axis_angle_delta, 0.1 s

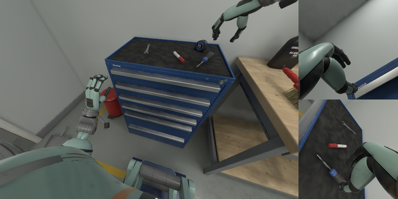R 683 -145 264, 37 -15 -92, 35 94 -1, 48, tips 15 16 124, 20 79 125, 3 78 125, -12 79 121. L 437 338 91, 100 0 3, 3 1 -100, 52, tips 15 -13 124, 22 -81 125, 4 -81 125, -12 -81 122. Camera 123 23 397, 65 20 -73, 29 -96 0

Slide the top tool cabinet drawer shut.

done
